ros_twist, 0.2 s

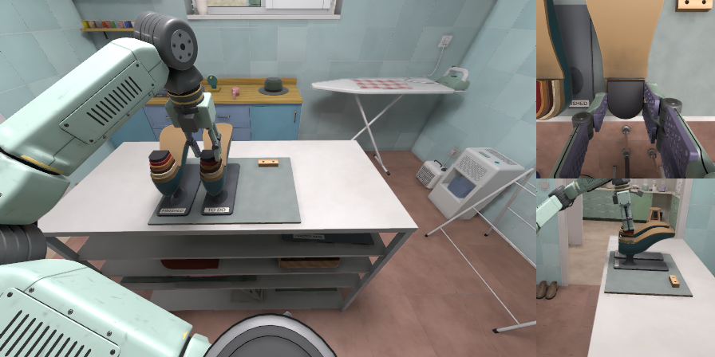R 662 173 1069, 22 1 -97, 3 -100 0, 42. Camera 238 2 1344, 75 2 -66, 2 -100 0

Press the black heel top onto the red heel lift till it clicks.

twist: {linear: {x: -0.005, y: 0.001, z: 0.020}, angular: {x: 0.00, y: 0.00, z: 0.00}}
gripper: {position: 0.033}
